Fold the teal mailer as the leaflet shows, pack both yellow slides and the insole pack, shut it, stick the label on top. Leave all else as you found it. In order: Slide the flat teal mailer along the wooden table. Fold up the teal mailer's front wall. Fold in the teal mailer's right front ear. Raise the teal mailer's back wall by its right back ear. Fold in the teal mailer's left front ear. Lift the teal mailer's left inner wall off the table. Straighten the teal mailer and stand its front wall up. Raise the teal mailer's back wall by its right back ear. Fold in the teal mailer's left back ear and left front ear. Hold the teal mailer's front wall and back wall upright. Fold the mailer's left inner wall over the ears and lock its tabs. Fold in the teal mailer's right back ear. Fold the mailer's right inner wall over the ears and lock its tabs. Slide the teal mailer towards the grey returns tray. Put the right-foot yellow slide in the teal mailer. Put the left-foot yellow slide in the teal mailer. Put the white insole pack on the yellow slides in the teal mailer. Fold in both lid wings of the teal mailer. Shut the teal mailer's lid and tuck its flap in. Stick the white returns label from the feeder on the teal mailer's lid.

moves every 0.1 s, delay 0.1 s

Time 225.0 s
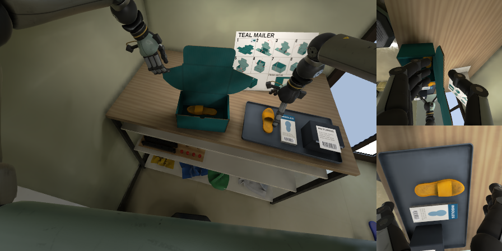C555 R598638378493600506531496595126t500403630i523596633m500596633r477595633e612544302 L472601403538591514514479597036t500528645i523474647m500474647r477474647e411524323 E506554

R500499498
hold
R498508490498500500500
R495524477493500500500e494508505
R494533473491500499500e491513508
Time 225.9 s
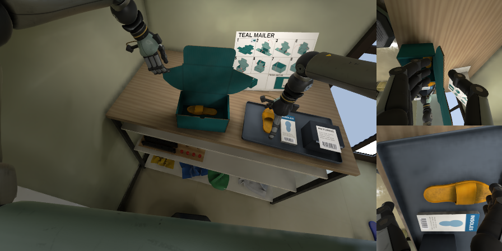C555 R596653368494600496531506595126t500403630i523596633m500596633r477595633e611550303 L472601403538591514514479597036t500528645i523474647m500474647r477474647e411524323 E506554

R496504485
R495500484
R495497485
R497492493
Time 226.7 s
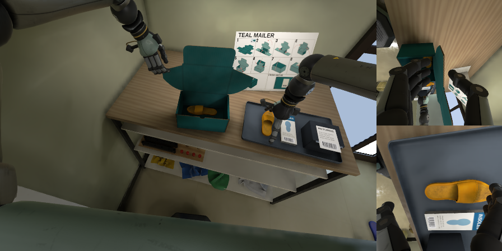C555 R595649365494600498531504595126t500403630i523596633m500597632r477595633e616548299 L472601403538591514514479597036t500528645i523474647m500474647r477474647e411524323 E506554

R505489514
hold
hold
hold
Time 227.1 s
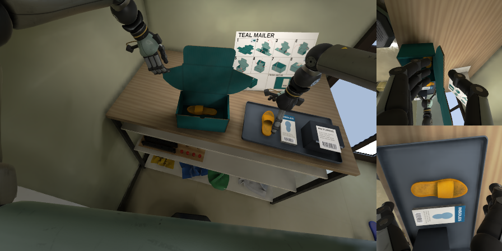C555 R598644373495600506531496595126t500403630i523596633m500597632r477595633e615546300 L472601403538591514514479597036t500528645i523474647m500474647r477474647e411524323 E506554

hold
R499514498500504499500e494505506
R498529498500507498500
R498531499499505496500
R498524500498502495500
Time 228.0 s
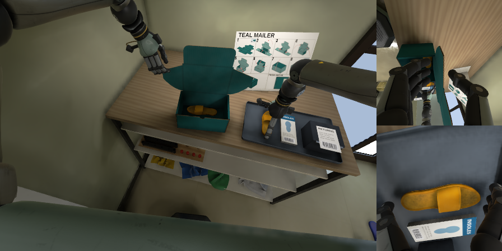C555 R597658373501600504537496593126t500403630i523596633m500597632r477595633e610553304 L472601403538591514514479597036t500528645i523474647m500474647r477474647e411524323 E506554

R500502499
hold
hold
hold
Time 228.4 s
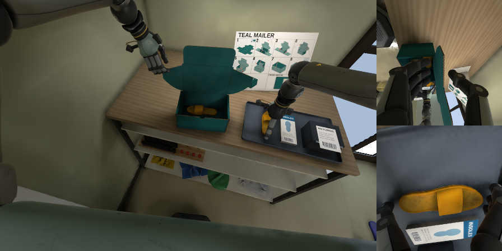C555 R597660373502600504537496593126t500403630i523596633m500597632r477595633e609554304 L472601403538591514514479597036t500528645i523474647m500474647r477474647e411524323 E506554

Rt500502502i500498501m500498501r500498501
Rt500506504i500495503m500494503r500494503
Rt500509507i500491506m500491506r500491506
Rt500511509i500489508m500489508r500489508
Rt500511508i500489507m500488508r500489508
Rt500513509i500489507m500501499r500489507
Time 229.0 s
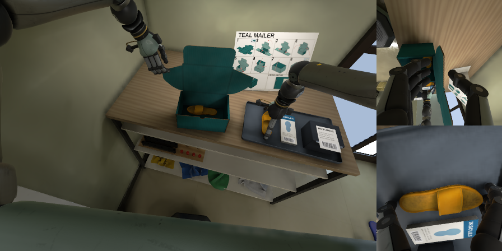C555 R597659373501600504537496593126t500407633i523589637m500590637r477588638e609554304 L472601403538591514514479597036t500528645i523474647m500474647r477474647e411524323 E506554

Rt500508505i500489506r500488506
Rt500505503i500488505r500488505
R500502499t500507504i500499500m500495503r500498501
R500502498t500510505i500499500m500492505r500498501
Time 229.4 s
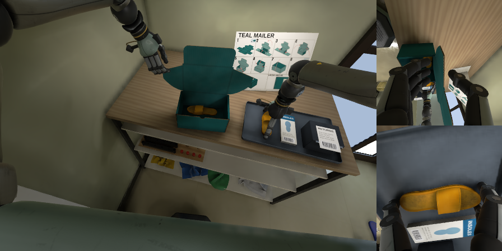C555 R597659373501600504537496593126t500411637i523580643m500590636r477579644e609554305 L472601403538591514514479597036t500528645i523474647m500474647r477474647e412524324 E506554

R500501498t500511506i500499500r500498501
Ri500498501
R500501499
hold
R500501499
R500500499
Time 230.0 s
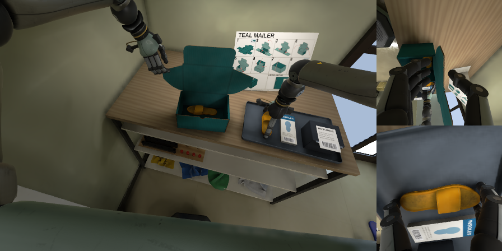C555 R597658373501600503537496593126t500413638i523579643m500586639r477579644e609553305 L472601403538591514514479597036t500528645i523474647m500474647r477474647e412524324 E506554

hold
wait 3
R500496499
R500492499t500507504m500497502r500497502
R500486499m500496502r500498500
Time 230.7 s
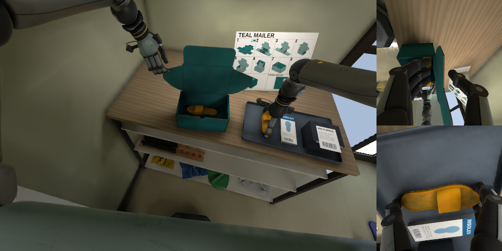C555 R597657373501600504537496593126t500416640i523578644m500586639r477578644e609553304 L472601403538591514514479597036t500528645i523474647m500474647r477474647e412524323 E506554

R499480498m500494503r500498501
R499475499i500499501m500493504r500497501
R499475498
R500484498
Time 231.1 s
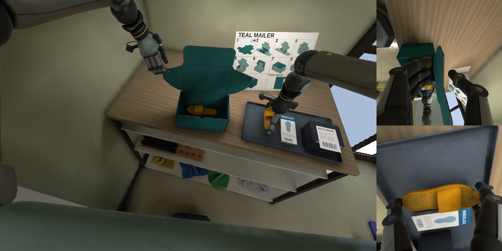C555 R597649373502600504537496593126t500416640i523578644m500586640r477577645e611549303 L472601403538591514514479597036t500528645i523474647m500474647r477474647e411524323 E506554

hold
hold
hold
R494482494t500506503i500497501m500493504r500496502
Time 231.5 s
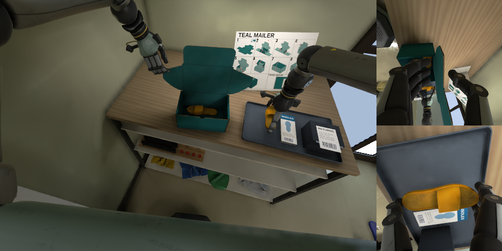C555 R597646373501600504537496593126t500416640i523577645m500585640r477576645e612547302 L472601403538591514514479597036t500528645i523474647m500474647r477474647e411524323 E506554

R489467489500498500500
R488469490500491499500e500480498
R489483492499483498500t500507504i500498502m500492504r500496502e495486503
R488489495498478498500
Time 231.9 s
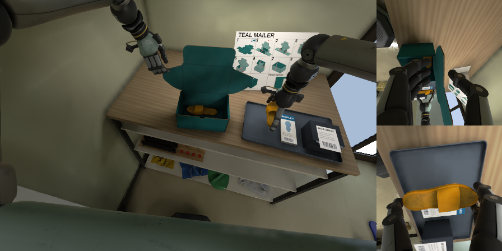C555 R593636370502600504528495596126t500417641i523575646m500584641r477574646e614541300 L472600403538591514514479597036t500528645i523474647m500474647r477474647e411524323 E506554

R488490495498478499500
R488490494499478498500
R487489494499478498500
R486489495499478498500
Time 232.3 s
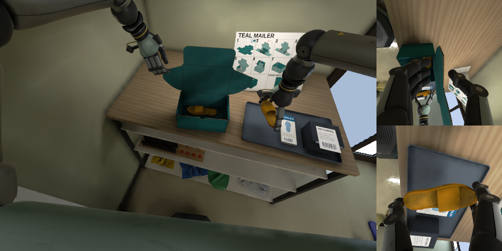C555 R588633367504600503495497600126t500418642i523574647m500584642r477573647e613538300 L472601403538591514514480597036t500528645i523474647m500474647r477474647e411525323 E506554

R485490496499478498500
R484491497499478498500e489490506
R481491498499478499500t500507503i500498500m500491504r500496502e489491506
R476491498500479499500e487493508
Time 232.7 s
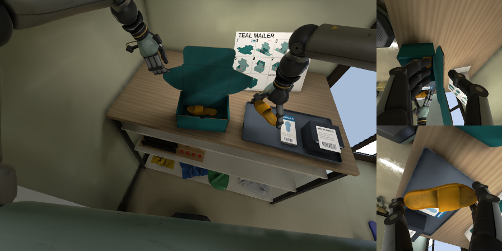C555 R582628367506600504462499593126t500419642i523573647m500583642r477572647e610533302 L472601403538591514514479597036t500528645i523474647m500474647r477474647e411524323 E506554

R470491500501478499500e484493510
R466493502501478498500e480493512
R462494504501478498500e476494514
R461495506501479499500e475496514
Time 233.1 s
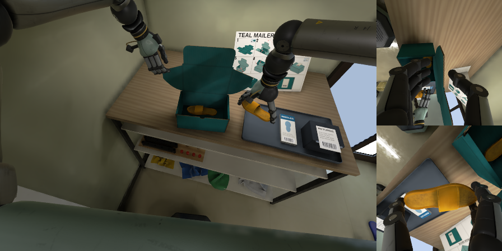C555 R569625367507600507434500575126t500420642i523571647m500582642r477571648e605530305 L472601403538591514514479597036t500528645i523474647m500474647r477474647e411524323 E506554

R460496506501478499500e474495513
R460497506501478499500
R460498506501480500500
R456499506501482500500
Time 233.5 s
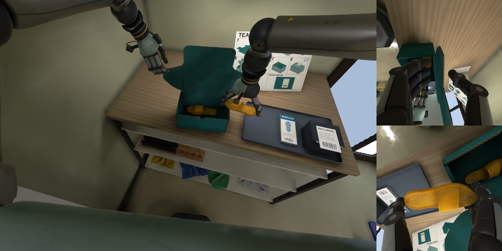C555 R551624370506599510413500550126t500420643i523571647m500582642r477571648e594527310 L472601403538591514514479597036t500528645i523474647m500474647r477474647e412524323 E506554

R453500507501484500500
R450502507500485500500e458503514
R450502507499486501500e454503513
R451502507500486501500
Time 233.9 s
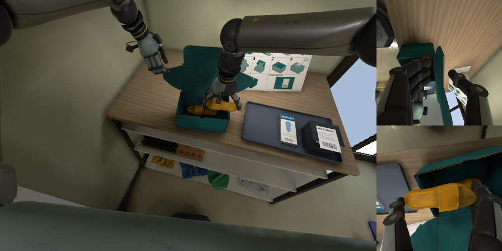C555 R530625374504599511404500527126t500420643i523571647m500581643r477570648e579527315 L472601403538591514514479597036t500528645i523474647m500474647r477474647e412524323 E506554

R454502506500486500500
R471501503500491500500
R490500500
hold
